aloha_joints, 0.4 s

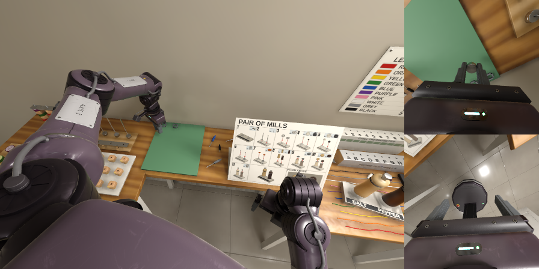R joints -3 2 -29 117 0 -114 29, 371 -56 165, 0 0 -100, 0 -100 0, 110. L joints 80 54 -119 45 -58 20 76, 500 566 93, 0 0 -100, 21 98 0, 23. Torso joints 868. Base. Head 33 49. Camera 120 47 756, 54 36 -76, 55 -84 0
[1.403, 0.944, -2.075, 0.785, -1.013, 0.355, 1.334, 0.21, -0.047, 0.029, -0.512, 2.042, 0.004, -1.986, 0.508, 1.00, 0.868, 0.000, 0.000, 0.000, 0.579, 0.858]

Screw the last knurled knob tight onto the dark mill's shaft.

[1.595, 0.988, -2.035, 1.070, -1.179, 0.216, 1.559, 0.13, -0.046, 0.029, -0.513, 2.041, 0.004, -1.986, 0.509, 1.00, 0.868, 0.000, 0.000, 0.000, 0.578, 0.859]
